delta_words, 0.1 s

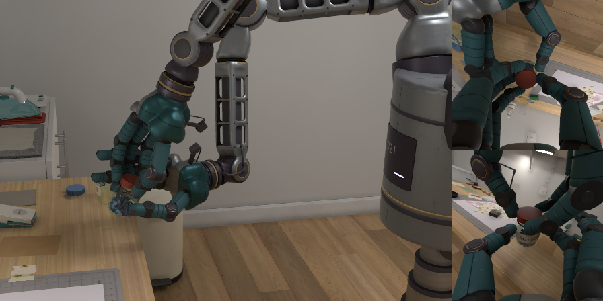R -221 652 1447, -74 -3 -68, -62 -36 70, 57, tips 0 -43 231, 37 126 231, 0 42 234, -37 126 231. L -205 602 1436, -39 92 0, 43 19 -88, 48, tips 0 35 232, 37 -18 230, 0 -41 235, -37 -19 231. Camera 796, 1 34 94, 100 -2 0

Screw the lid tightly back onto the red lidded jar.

R up 1 tipaway 0 close 15t500527491i500500500m500458485r500500500 L left 2 down 1 near 1 tipnear 6 cw 15 close 15t500480493i500500500m500532489r500501499
